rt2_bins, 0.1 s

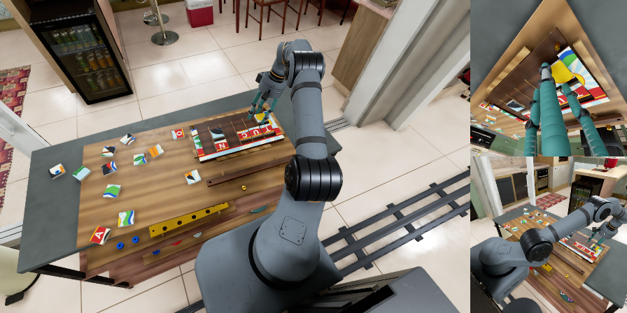R 623 -232 51, 3 31 -95, -8 -95 -31, 58. Base. Camera 7 140 767, 52 -22 -82, -39 -92 0

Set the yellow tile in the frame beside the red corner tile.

0 124 129 128 126 128 128 154 128 128 128
